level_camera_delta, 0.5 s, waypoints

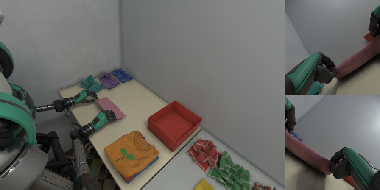R -147 655 568, 56 58 59, 38 -82 43, 2, tips 17 43 121, 21 60 125, 4 59 125, -13 55 122, -28 57 109. L -284 655 723, 67 58 46, -48 81 -33, 2, tips 17 -41 123, 22 -60 126, 4 -57 125, -13 -54 122, -28 -55 109. Base. Camera 707, 5 63 77, 100 -8 0

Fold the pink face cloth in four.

R491497491498500503523t498480504i500507500m500508500r500513500l500512500 L491496492498499503519t498514502i499493499m500491500r500487500l500487500 B500500500
